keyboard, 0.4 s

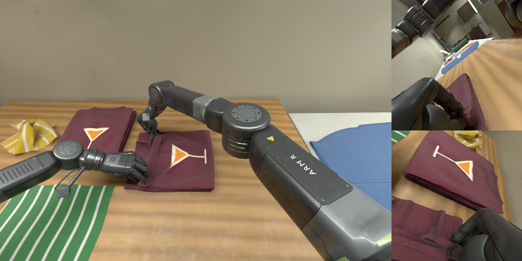R -182 519 447, 15 99 -5, -95 15 29, 0, tips 16 38 126, 23 52 126, 3 51 126, -12 48 122, -28 49 109. L -181 520 239, 47 88 0, -88 47 0, 0, tips 14 -37 124, 22 -53 126, 4 -52 126, -13 -47 122, -28 -48 110. Base. Head 0 46. Camera 1372, 0 75 66, 100 0 0

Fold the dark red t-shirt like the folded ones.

L> f1
